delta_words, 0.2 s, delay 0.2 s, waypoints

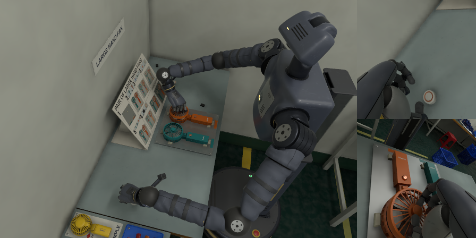R 65 1113 996, 2 100 -2, 70 -3 -71, 8, tips 17 32 106, 18 64 108, 6 45 63, -10 42 56, -22 42 51. L -131 1123 493, -3 100 2, 82 3 -57, 23, tips 17 -20 106, 16 -73 108, 6 -44 74, -10 -40 66, -22 -39 60. Base. Camera 1169, 4 76 64, 100 -6 0

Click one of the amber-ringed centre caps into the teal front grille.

R down 8 close 8t501511495i502488494m500499501r500499501l501499501 L right 1 tipaway 0 open 1t500500500i501500500m500500500r500500500l500500500 B500500500
